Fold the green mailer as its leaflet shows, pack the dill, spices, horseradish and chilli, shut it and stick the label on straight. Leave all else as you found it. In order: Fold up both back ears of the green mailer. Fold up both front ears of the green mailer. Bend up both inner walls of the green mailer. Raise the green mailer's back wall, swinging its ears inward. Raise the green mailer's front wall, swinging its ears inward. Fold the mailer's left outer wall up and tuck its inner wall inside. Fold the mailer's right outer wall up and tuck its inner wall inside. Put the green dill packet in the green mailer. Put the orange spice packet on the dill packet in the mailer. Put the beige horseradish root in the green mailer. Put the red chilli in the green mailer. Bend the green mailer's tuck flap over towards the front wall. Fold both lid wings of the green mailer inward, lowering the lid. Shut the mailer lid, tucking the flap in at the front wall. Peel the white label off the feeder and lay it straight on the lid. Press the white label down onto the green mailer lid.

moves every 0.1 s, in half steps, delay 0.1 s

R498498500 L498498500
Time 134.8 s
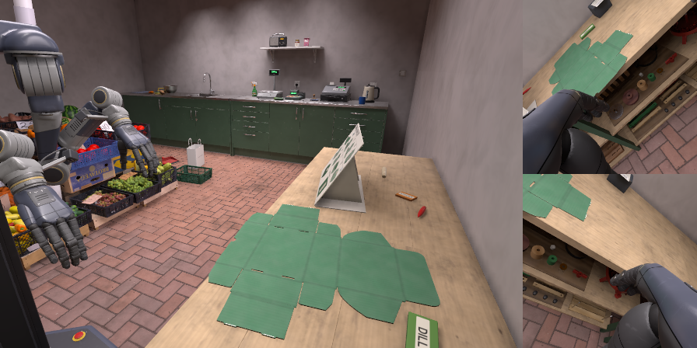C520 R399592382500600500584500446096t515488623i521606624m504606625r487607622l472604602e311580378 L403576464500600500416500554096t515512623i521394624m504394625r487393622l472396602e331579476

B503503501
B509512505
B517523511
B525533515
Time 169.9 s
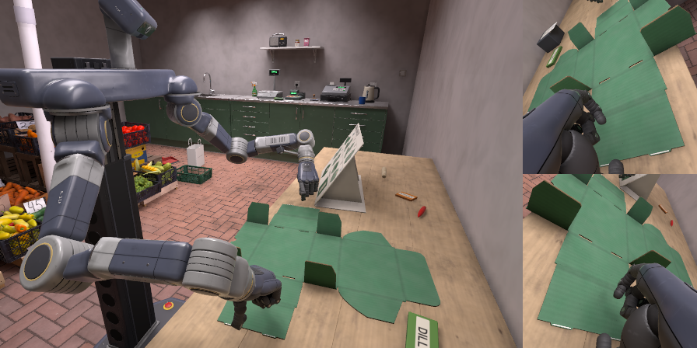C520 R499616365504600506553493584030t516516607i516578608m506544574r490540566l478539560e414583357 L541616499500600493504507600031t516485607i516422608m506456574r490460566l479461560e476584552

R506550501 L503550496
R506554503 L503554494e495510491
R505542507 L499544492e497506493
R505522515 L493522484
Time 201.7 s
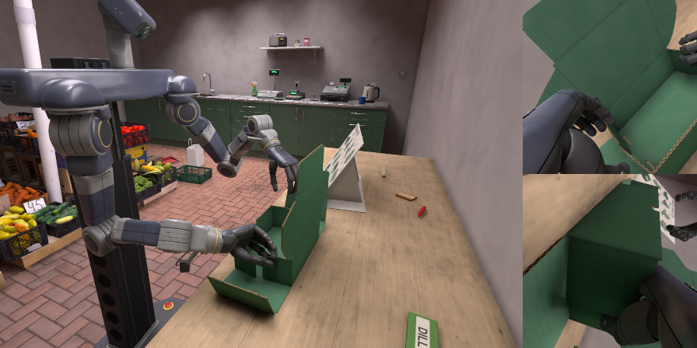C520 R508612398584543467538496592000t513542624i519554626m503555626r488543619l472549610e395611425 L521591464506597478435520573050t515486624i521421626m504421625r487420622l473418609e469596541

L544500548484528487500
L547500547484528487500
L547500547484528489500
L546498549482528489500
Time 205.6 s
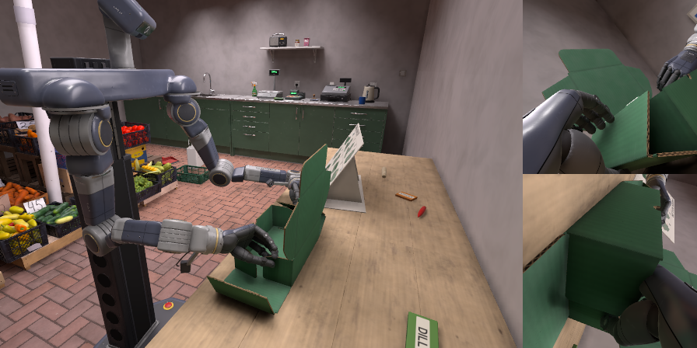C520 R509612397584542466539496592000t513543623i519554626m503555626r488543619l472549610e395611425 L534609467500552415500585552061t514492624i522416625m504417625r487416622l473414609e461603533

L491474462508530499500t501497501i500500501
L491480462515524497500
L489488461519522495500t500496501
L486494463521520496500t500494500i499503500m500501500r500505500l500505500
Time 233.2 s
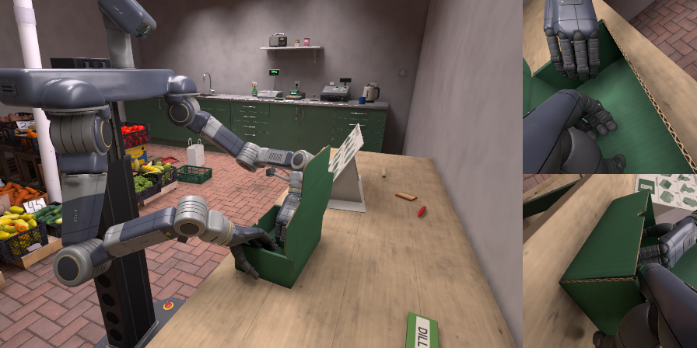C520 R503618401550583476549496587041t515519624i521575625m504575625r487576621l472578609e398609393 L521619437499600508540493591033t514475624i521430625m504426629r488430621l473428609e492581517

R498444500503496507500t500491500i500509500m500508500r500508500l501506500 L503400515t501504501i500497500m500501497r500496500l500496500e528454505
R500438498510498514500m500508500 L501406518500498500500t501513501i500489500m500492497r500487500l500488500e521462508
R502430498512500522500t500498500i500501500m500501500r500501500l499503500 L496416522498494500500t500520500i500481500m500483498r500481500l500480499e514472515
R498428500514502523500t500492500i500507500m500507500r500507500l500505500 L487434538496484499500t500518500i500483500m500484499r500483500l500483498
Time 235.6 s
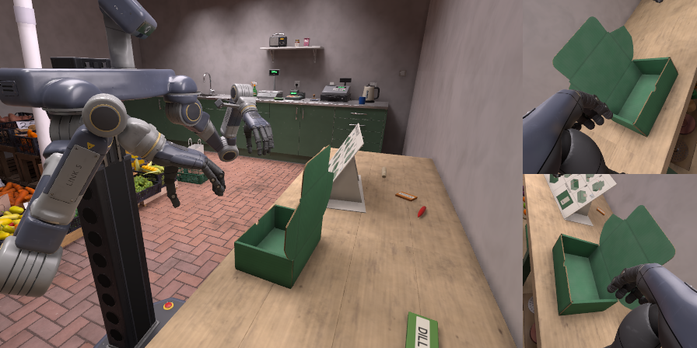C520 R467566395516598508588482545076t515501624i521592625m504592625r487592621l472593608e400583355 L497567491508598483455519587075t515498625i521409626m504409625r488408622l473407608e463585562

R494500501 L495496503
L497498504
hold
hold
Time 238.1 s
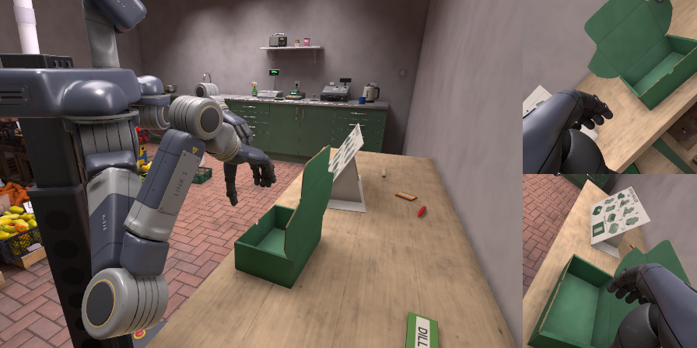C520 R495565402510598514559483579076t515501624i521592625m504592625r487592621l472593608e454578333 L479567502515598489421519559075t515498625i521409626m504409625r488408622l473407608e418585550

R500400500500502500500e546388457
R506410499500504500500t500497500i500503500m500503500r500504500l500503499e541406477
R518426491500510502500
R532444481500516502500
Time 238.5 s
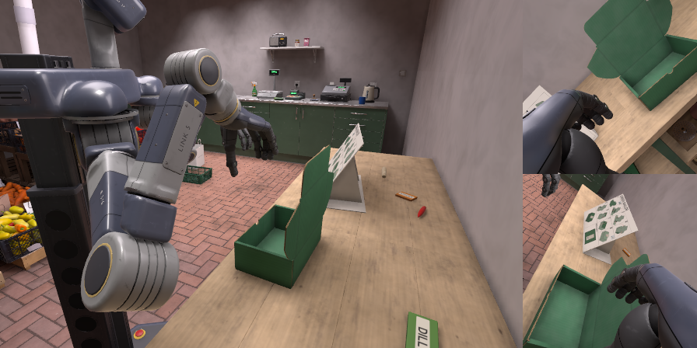C520 R496544401511598514561483578079t515500624i521594625m504593625r487594621l472595607e463556327 L479567502515598488421519558075t515498625i521409626m504409625r488408622l473407608e418585550

R548462472500522502500
R561476466499530504500
R567488463499534504500
R572496462499536504500
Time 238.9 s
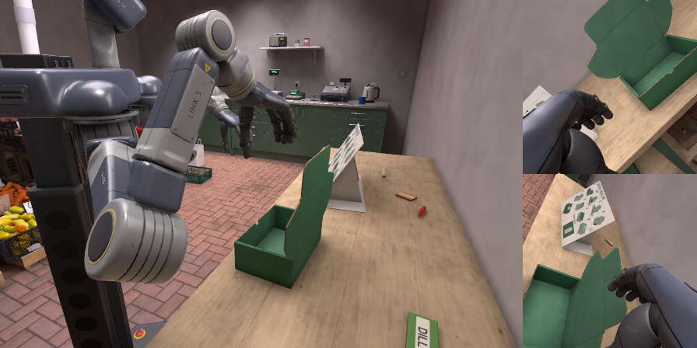C520 R508537395510599511575485564081t515498624i521595625m504595625r487596621l472596607e465549326 L479567502515598489421519559075t515498625i521409626m504409625r488408622l473407608e418585550

R574500460499536504500e501478496
R574500460499536504500
R572498460497536504500
R572500460498536502500
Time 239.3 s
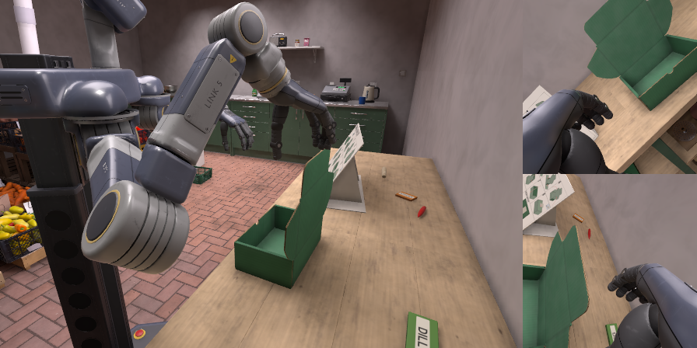C520 R525537386508599508590489542081t515498624i521595625m504595625r487596621l472596607e467543326 L479567502515598488421519558075t515498625i521409626m504409625r488408622l473407608e418585550

R574500460498536502500
R574500460499536504500
R574498462499536504500e520468512
R574498460497536504500
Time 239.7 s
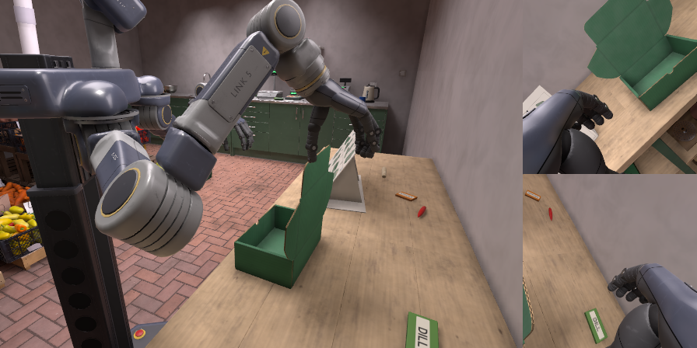C520 R542537378506600505599493516081t515498624i521595625m504595625r487596621l472596607e472537329 L479567502515598489421519558075t515498625i521409626m504409625r488408622l473407608e418585550

R572498460497536504500
R574500460498536502500
R574500460498536502500
R574500462499536504500
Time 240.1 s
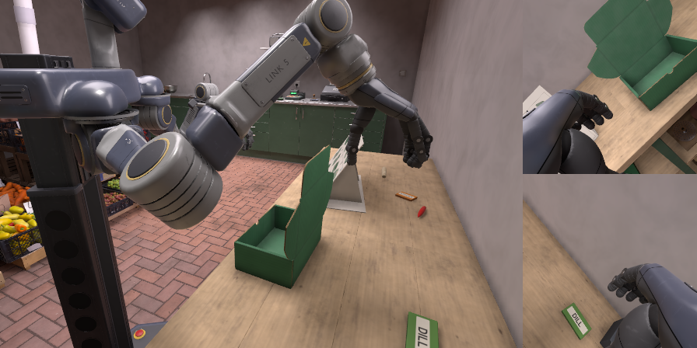C520 R559537369504600502599496488081t515498624i521595625m504595625r487596621l472596607e479531335 L479567502515598489421519558075t515498625i521409626m504409625r488408622l473407608e418585550

R574502462499536504500
R571508464497534504500e536470549
R561522468498530502500
R547536474498524500500
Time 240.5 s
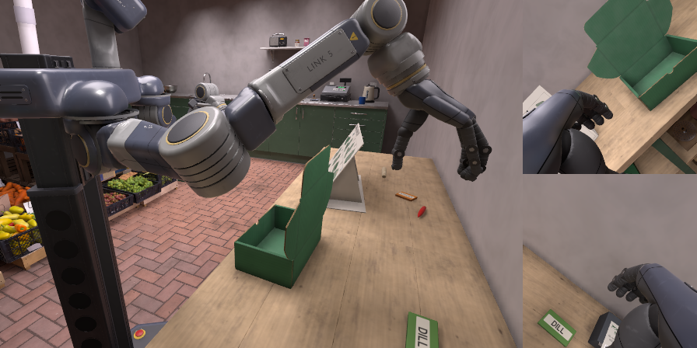C520 R575538360501600501593500463081t515498624i521595625m504595625r487596621l472596607e486525345 L479567502515598489421519558075t515498625i521409626m504409625r488408622l473407608e418585550

R532556481498516502500
R520570489498510502500
R509586494500506500500
R500598500500502498500e489556480
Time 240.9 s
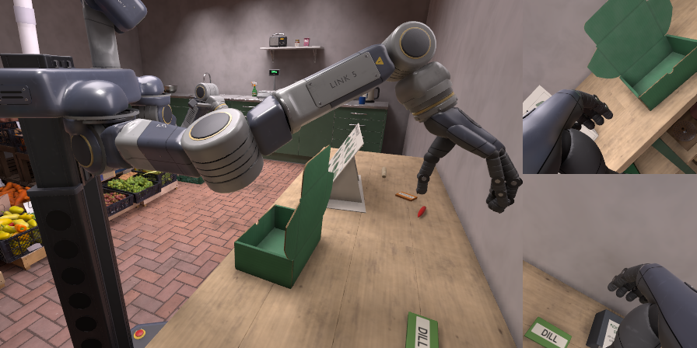C520 R582552357499600500588501452081t515498624i521595625m504595625r487596621l472596607e489532347 L479567502515598488421519558075t515498625i521409626m504409625r488408622l473407608e417585550

R496602499
R498602500
R498604500
R498604502e489554496
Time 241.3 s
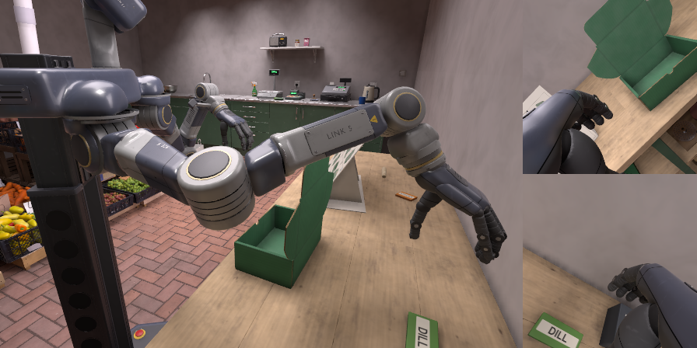C520 R582575357500600500588500452081t515498624i521595625m504595625r487596621l472596607e486545344 L479567502515598489421519559075t515498625i521409626m504409625r488408622l473407608e417585550

R498602502e492548501
R496602499e491550505
R496602499e490550508
R498594500e494544511
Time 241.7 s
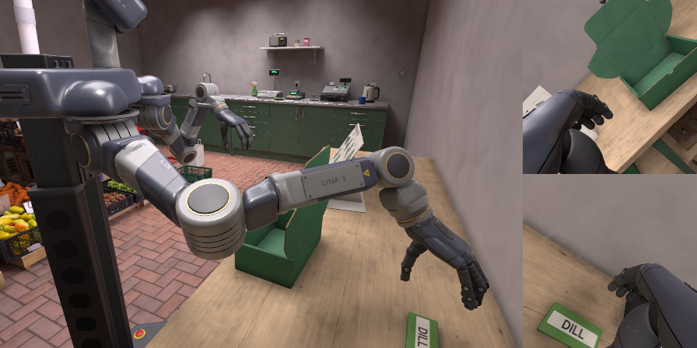C520 R582598357500600500588500452081t515498624i521595625m504595625r487596621l472596607e483556344 L479567502515598488421519559075t515498625i521409626m504409625r488408622l473407608e417585550

R498558502
hold
hold
hold
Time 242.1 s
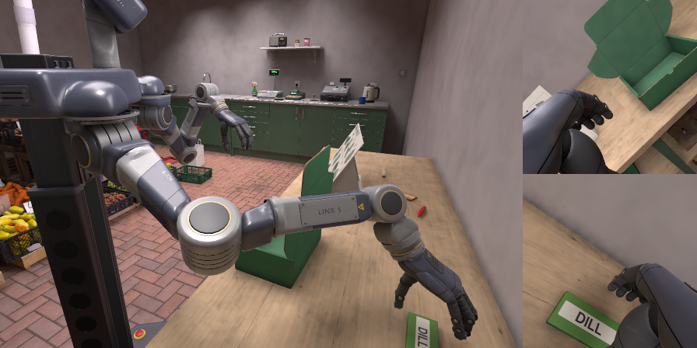C520 R582609357500600500588500452081t515498624i521595625m504595625r487596621l472596607e483560345 L479567502515598489421519558075t515498625i521409626m504409625r488408622l473407608e418585550

R498498500
hold
R500512498500498500500
R503534494500496500500
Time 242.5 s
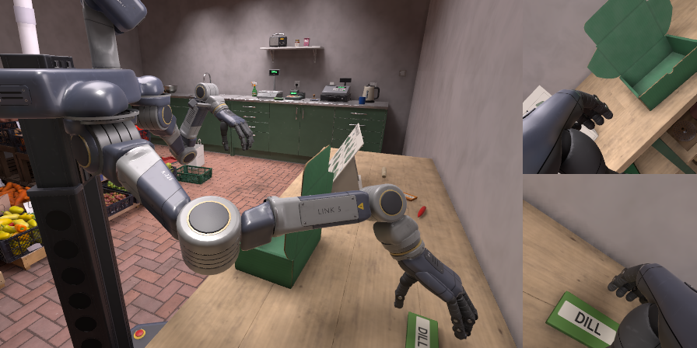C520 R582610357500600500588500452081t515498624i521595625m504595625r487596621l472596607e483560346 L479567502515598489421519559075t515498625i521409626m504409625r488408622l473407608e418585550

R503548492500496500500
R501546496
R500540500
R498536500
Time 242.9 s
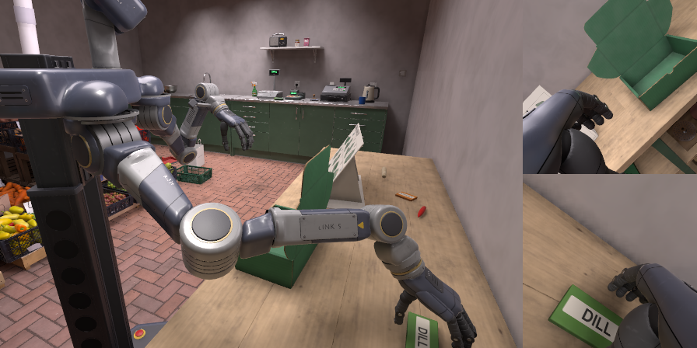C520 R583620356500600500589500454081t515498624i521595625m504595625r487596621l472596607e483565348 L479567502515598489421519558075t515498625i521409626m504409625r488408622l473407608e418585550

R498526500
hold
hold
hold
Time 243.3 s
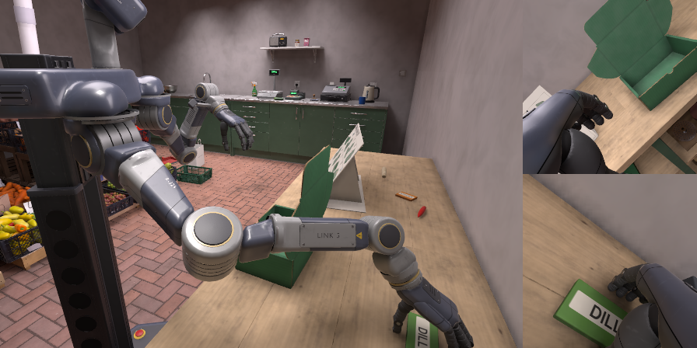C520 R583623356500600500589500454081t515498624i521595625m504595625r487596621l472596607e483566349 L479567502515598489421519559075t515498625i521409626m504409625r488408622l473407608e418585550

Rt500507500i500494500m500495500r501494500l500496502
hold
Rt500507500i500494500m500495500r500494500l500496502
Rt500506500i500494500m500495500r500494500l500495501
Rt500506500i500494500m500495500r500494500l500495501
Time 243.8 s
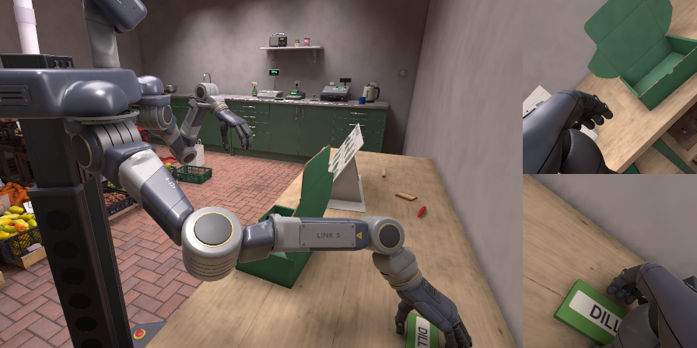C520 R583623356500600500589500454068t515506624i521588625m504590625r488589621l472591609e483566349 L479567502515598488421519559075t515498625i521409626m504409625r488408622l473407608e418585550

Rt500506500i500494500m500495500r500495500l500497500
Rt500505500i500495500m500495500r500495500l499500499
Rt500505500i500495500m500495500r500495500l499502499
Rt500504500i500495500m500495500r500495500l499503498
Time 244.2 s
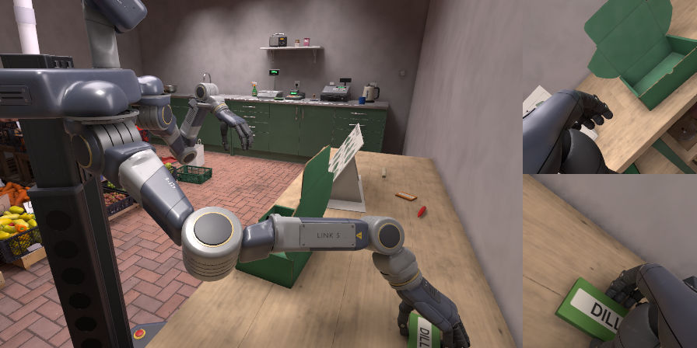C520 R583623356500600500589500454054t515512624i521581625m504582625r488581621l473582611e483566349 L479567502515598488421519558075t515498625i521409626m504409625r488408622l473407608e418585550

Rt500499500i500500501m500495500r500495500l499504498
Ri500501500m500495500r500495500l499504498
Rm500498500r500501500l499508498
Rt500507500i500497499m500501500r500501500
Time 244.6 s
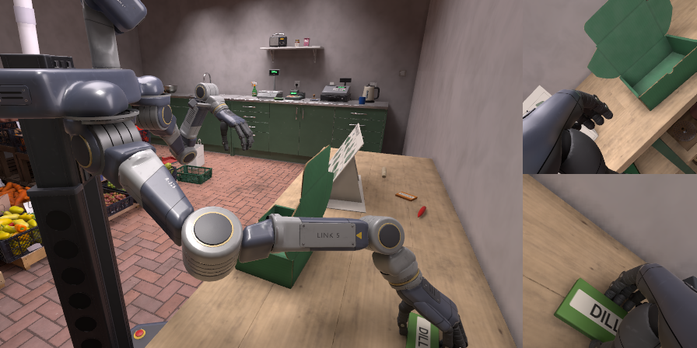C520 R583623356500600500589500454054t515510624i521580625m504578625r488577621l473584611e483566349 L479567502515598488421519559075t515498625i521409626m504409625r488408622l473407608e418585550

Rt500512500i500494500m500501500r500500501
Rt501514499i500493499m500498499r500499500
Rt500512499m500496499r500498500
Ri500493499m500495499r500497499
Rt500512499
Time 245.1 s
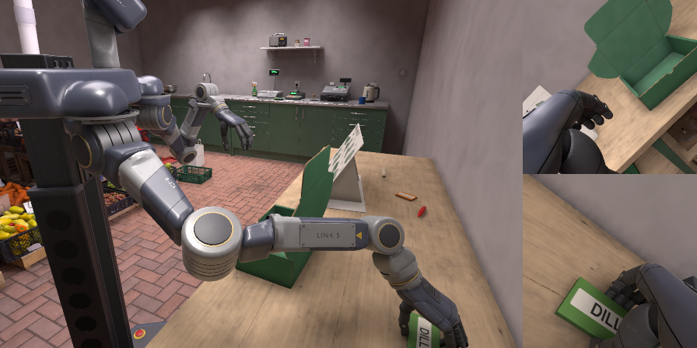C520 R583623356500600500589500454050t515514624i521579625m504579625r488578622l472590609e483566349 L479567502515598488421519559075t515498625i521409626m504409625r488408622l473407608e418585550

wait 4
R500500502
hold
hold
hold
R498468500e501482492
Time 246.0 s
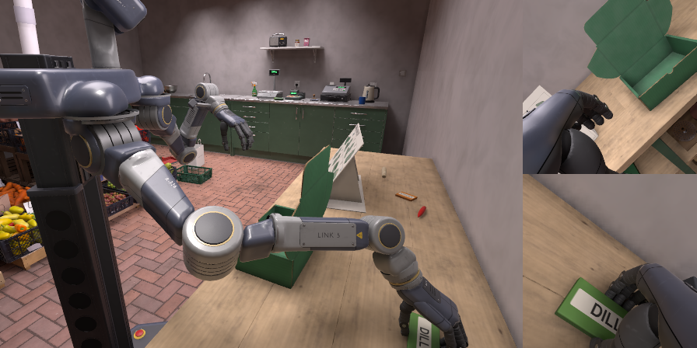C520 R583623356500600500589500454050t515513624i521579625m504578625r487578621l472590609e483566349 L479567502515598488421519559075t515498625i521409626m504409625r488408622l473407608e418585550

R498434500e501468484
R498412500
R496404499
R498396500
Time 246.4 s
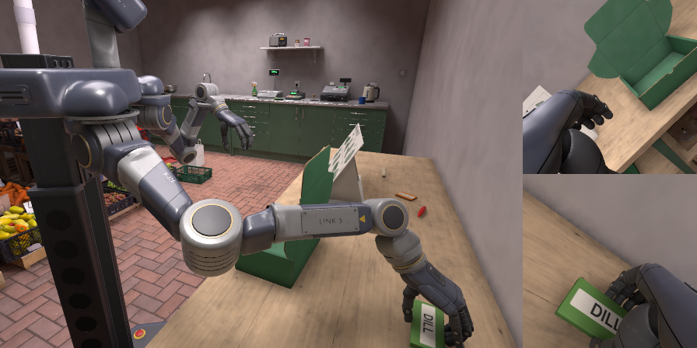C520 R583609356500600500589500454050t515513625i521579625m504578625r487578621l472590609e483559345 L479567502515598488421519559075t515498625i521409626m504409625r488408622l473407608e418585550

R498392500e512446492
R498390500
R498390500
R498390502
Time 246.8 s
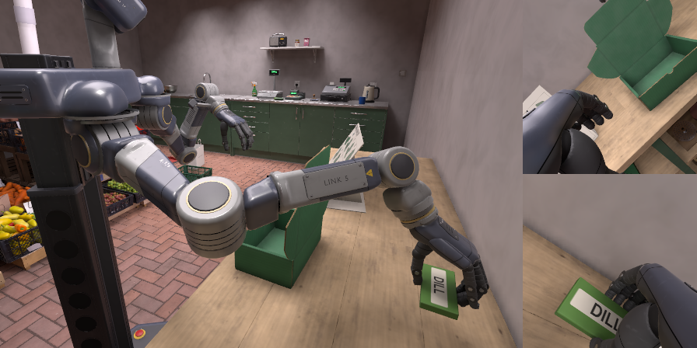C520 R583585356500600500589500454050t515513625i521579625m504578625r487578621l472590609e486547344 L479567502515598489421519559075t515498625i521409626m504409625r488408622l473407608e418585550

R498390500e511440508
R498392500e514438513
R496392499e513438519
R494396501500498500500e513440521
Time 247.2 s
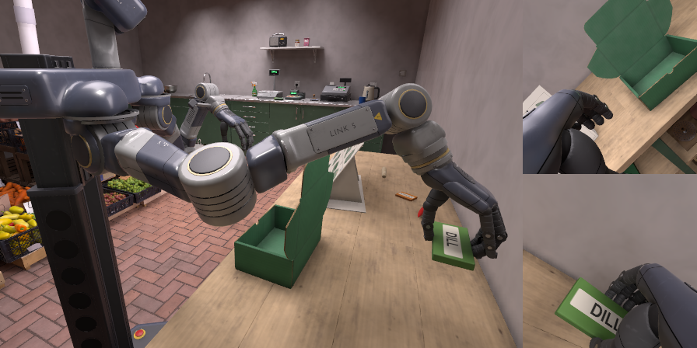C520 R584564356500600500589500454050t515513625i521579625m504578625r487578621l472590609e488537346 L479567502515598488421519558075t515498625i521409626m504409625r488408622l473407608e418585550

R491404505500496500500e507446519
R480418511500492498500t499512499m501497500e499460506
R467436516500486498500e486474487
R449454523501478496500
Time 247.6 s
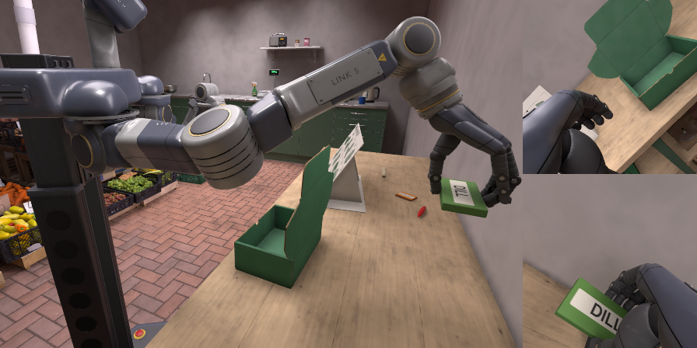C520 R581544357500600500590500457050t515513625i521579625m504578625r487578621l472590609e488526348 L479567502515598488421519559075t515498625i521409626m504409625r488408622l473407608e418585550

R436472531501472496500
R424486537503466496500
R419496543503464496500
R417500544501464496500
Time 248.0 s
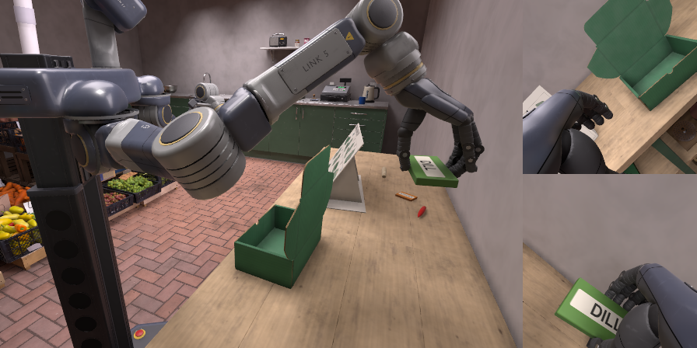C520 R566536365504600501598496480050t515513625i521579625m505579626r487578621l472590609e479530336 L479567502515598488421519559075t515498625i521409626m504409625r488408622l473407608e417585550

R417500544501462496500e464530465
R417500544503462496500e467532470
R417500544503462496500e468532474
R417500544503462496500
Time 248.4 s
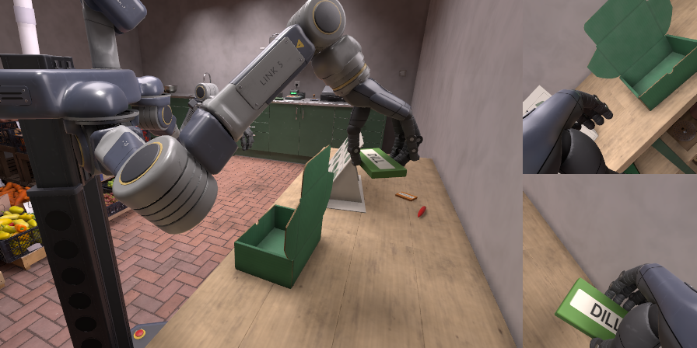C520 R549536374507600503599492508050t515513625i521578625m505579626r487578621l472590609e472536329 L479567502515598488421519559075t515498625i521409626m504409625r488408622l473407608e417585550

R417502542503462496500
R419500545503462496500
R419500545503462496500
R417500544503462496500
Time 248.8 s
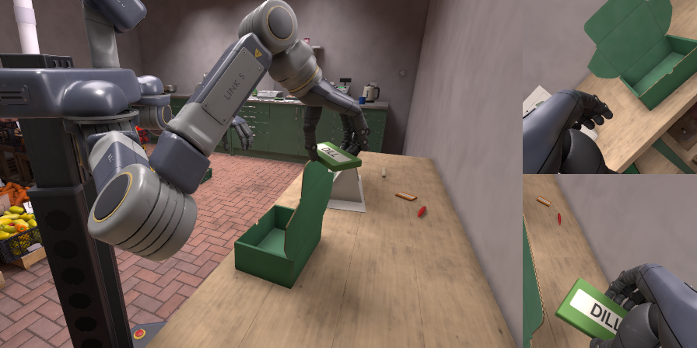C520 R531536384510599506593489536050t515513625i521578625m505579626r487578621l472590609e467544326 L479567502515598488421519559075t515498625i521409626m504409625r488408622l473407608e418585550

R417500544503462496500e487520496
R417500542501464496500
R419500543503464496500
R421506543502464498500
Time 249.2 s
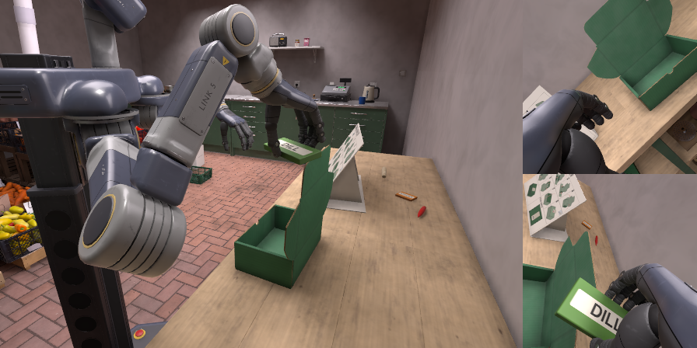C520 R513537393511599510579485560050t515513625i521578625m505579626r487578621l472590609e465548326 L479567502515598489421519559075t515498625i521409626m504409625r488408622l473407608e418585550

R428516540502466498500
R439532534502472498500
R453546524502478498500
R471566515500486498500e472568507
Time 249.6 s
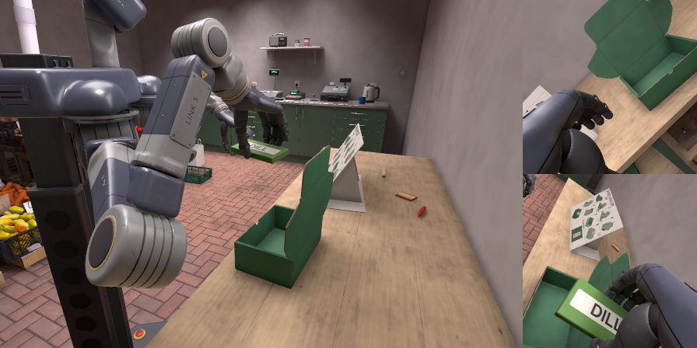C520 R498542401511599513563483576050t515513625i521578625m505579626r487578621l472590609e463558327 L479567502515598488421519559075t515498625i521409626m504409625r488408622l473407608e418585550

R484584507500494500500t501512498m499497499e461582513
R491596503e447596521
R496594501500498500500e442596530
R498558502e464560522
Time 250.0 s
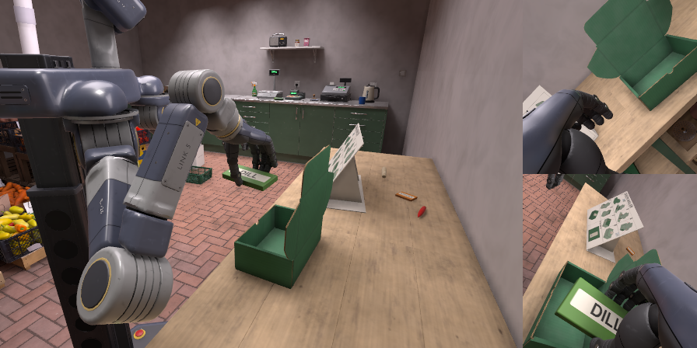C520 R496559402510598514559483579050t515513624i521579625m504579625r487578621l472590609e456572330 L479567502515598488421519559075t515498625i521409626m504409625r488408622l473407608e418585550

R498518502
hold
hold
R503508507500516502500
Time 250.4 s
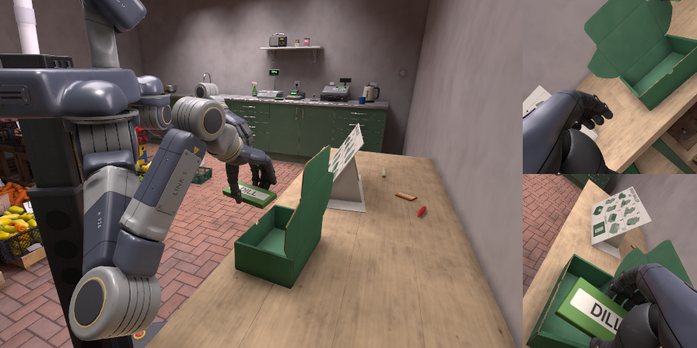C520 R496566403510599514558483579050t515513624i521579625m504578625r487578621l472590609e451580333 L479567502515598488421519558075t515498625i521409626m504409625r488408622l473407608e418585550

R510518514501532504500
R511520518499536504500
R509520518499538504500
R509522516499538504500
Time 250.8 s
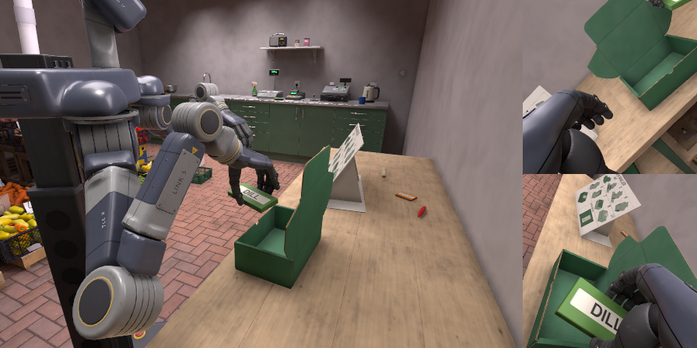C520 R498570406510599511575485564050t515513624i521579625m504578625r487578621l472590609e453580334 L479567502515598488421519558075t515498625i521409626m504409625r488408622l473407608e418585550

R509522516499536504500
R511522516497536504500
R511522516497536504500t499512499m501497500e542484514
R511520518499536504500e546484516
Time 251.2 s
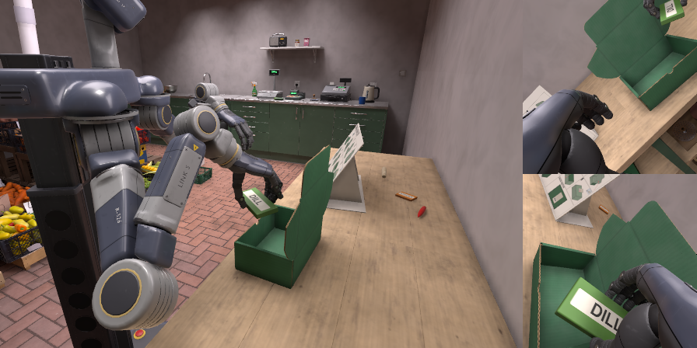C520 R501575409509599507591489541050t515513624i521579625m504578625r487578621l472590609e461578337 L479567502515598489421519558075t515498625i521409626m504409625r488408622l473407608e418585550

R509520518499538504500e550472515
R509522516499538506500e554454507
R511522516499536506500e556442506
R511522516499536504500e558440514
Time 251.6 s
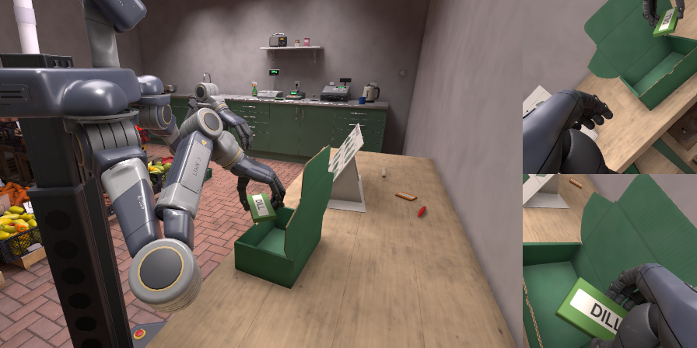C520 R503580413507600505598492517050t515513624i521578625m504579626r487578621l472590609e469572339 L479567502515598489421519559075t515498625i521409626m504409625r488408622l473407608e418585550

R511522516499536504500e557440522
R511522516499538504500e556444530
R511520516499538504500e552448538
R511520516499536506500e548452541
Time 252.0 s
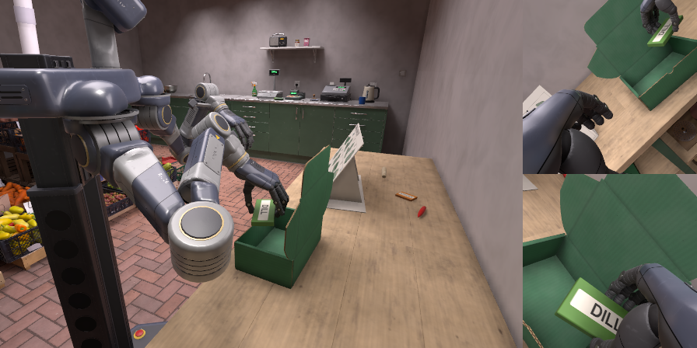C520 R506586417505600502599496486050t515513624i521578625m504579626r487578621l472590609e485557346 L479567502515598488421519559075t515498625i521409626m504409625r488408622l473407608e418585550

R511522516499536506500e543456542
R511522516499538504500e539460543
R509520516499534504500e533462544
R505510509500520502500e518476524
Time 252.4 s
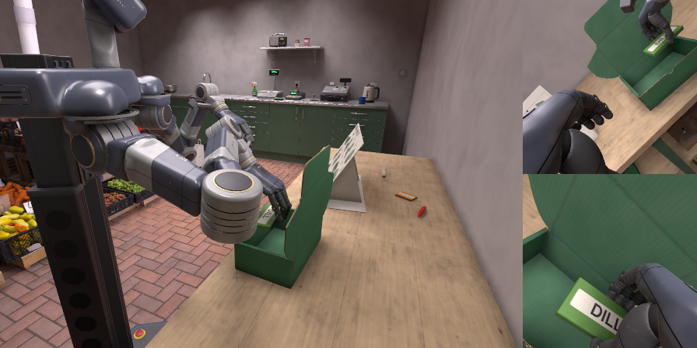C520 R509590420501600500593499462050t515513624i521578625m504579626r487578621l472590609e491550354 L479567502515598488421519558075t515498625i521409626m504409625r488408622l473407608e418585550

R500502502e505492505
hold
hold
hold
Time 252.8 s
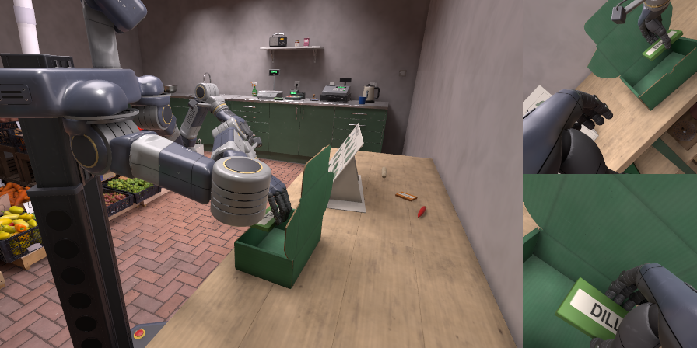C520 R509592421500600500589500454050t515513624i521578625m504579626r487578621l472590609e494547357 L479567502515598488421519558075t515498625i521409626m504409625r488408622l473407608e418585550

hold
R498536500e501486496
R498574500e504474501
R498588498500502500500e504496503
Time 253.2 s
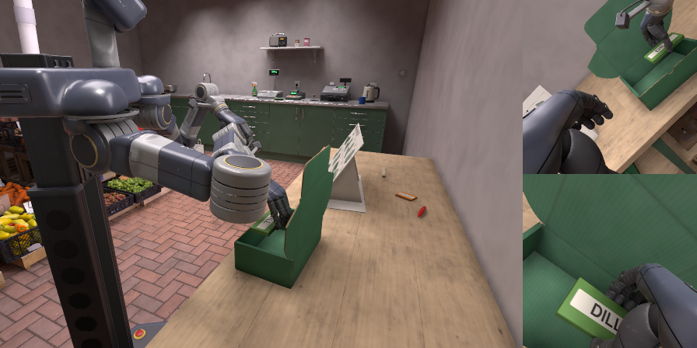C520 R509600421500600500589500454050t515513624i521579625m504579626r487578621l472590609e494544357 L479567502515598488421519558075t515498625i521409626m504409625r488408622l473407608e417585550

R500586498e501524506
R500576498e498534502
R498562498e497530504
R496548499e498524502
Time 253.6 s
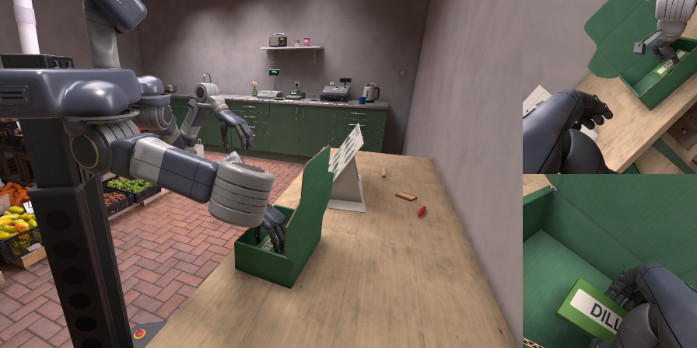C520 R510617421500600500588500453050t515513624i521579625m504579626r487578621l472590609e494550358 L479567502515598488421519558075t515498625i521409626m504409625r488408622l473407608e418585550

R498536500t500509499i499495500m500497499r501499500e499516506
R498518500t500503500i500498500m500499500r500499500
Rt500499500i500501500m500501500r500501500l500501500
Rt500498500i500502500m500502500r500502500l500502499
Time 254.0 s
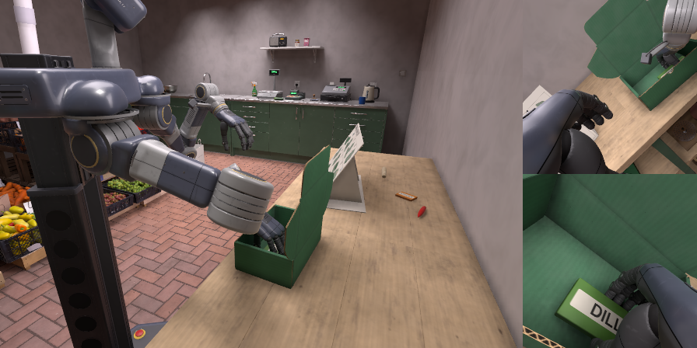C520 R510622421500600500588500453052t515512624i521579625m504579626r488578621l472590609e494552359 L479567502515598488421519558075t515498625i521409626m504409625r488408622l473407608e418585550

Rt500497500i500504500m500504500r500504500l500504499
Rt500496500i500504500m500505500r500505500l500505498
Ri500504500m500505500r500506500
Ri500503500l500499500
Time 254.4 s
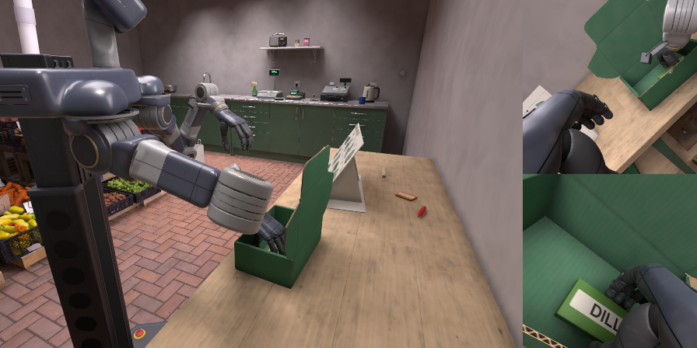C520 R510622421500600500588500453060t515509624i521583625m504584626r488583621l473594607e494552359 L479567502515598488421519558075t515498625i521409626m504409625r488408622l473407608e418585550

Rl500497501
Rl500495502
Rl500496501
Rl500497501
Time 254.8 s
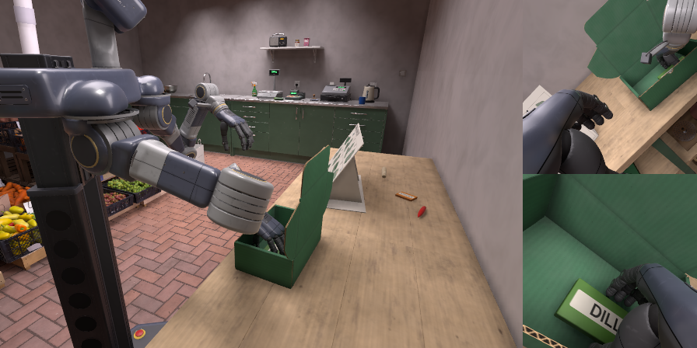C520 R510622421500600500588500453063t515507624i521585625m504586625r488586621l473589609e494552359 L479567502515598488421519558075t515498625i521409626m504409625r488408622l473407608e418585550

hold
R498496500t500501500
R498472500
R498444500
R498420498e502464488
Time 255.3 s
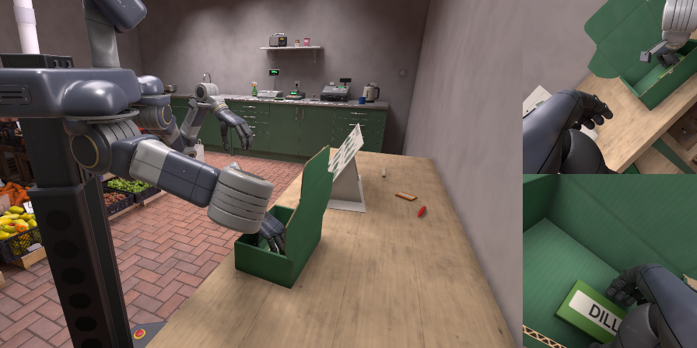C520 R510618421500600500588500453063t515508624i521585625m504586625r488586621l473589609e494550358 L479567502515598488421519558075t515498625i521409626m504409625r488408622l473407608e418585550

R498402498e504448491
R496396499e507412497 Le500500500
R494400499500498500500t500496500i500504500m500504500r500504500l500503499e502388502
R491428494500484498500t500494500i500506500m500506500r500506500l500505498e486412477
